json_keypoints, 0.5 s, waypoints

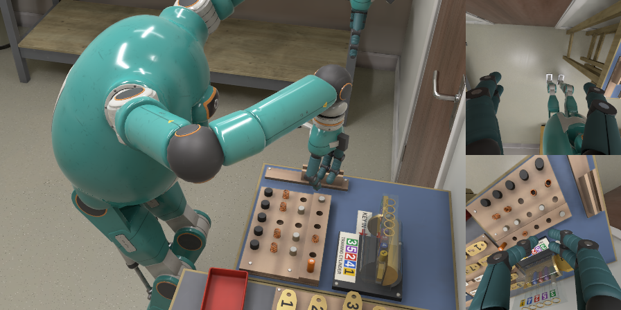R 469 -238 121, 2 -1 -100, 44 90 0, 15, tips 0 -17 146, 12 15 147, -12 15 147. L 495 223 203, 0 0 -100, 0 -100 0, 126, tips 0 75 145, 12 -74 147, -12 -74 147. Base. Camera 492 -1180 974, -17 74 -65, 98 22 0
{"right": {"points": [466.9, -236.9, 241.3, 461.4, -253.4, 121.3, 476.6, -222.2, 121.4], "thumb": [0.0, -16.6, 145.6], "index": [11.5, 15.3, 146.6], "middle": [-11.5, 15.3, 146.7]}, "left": {"points": [495.1, 223.2, 323.1, 495.2, 150.1, 203.2, 495.0, 296.2, 203.1], "thumb": [0.0, 75.1, 145.4], "index": [11.5, -74.1, 146.5], "middle": [-11.5, -74.1, 146.5]}, "base": [0.0, 0.0, 0.000]}

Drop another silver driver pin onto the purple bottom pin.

{"right": {"points": [434.9, -225.0, 174.3, 436.7, -244.2, 54.6, 434.8, -209.7, 54.0], "thumb": [0.0, -15.9, 145.5], "index": [11.5, 15.1, 146.8], "middle": [-11.5, 15.5, 146.8]}, "left": {"points": [495.2, 223.2, 323.1, 495.3, 150.1, 203.1, 495.1, 296.2, 203.1]}}
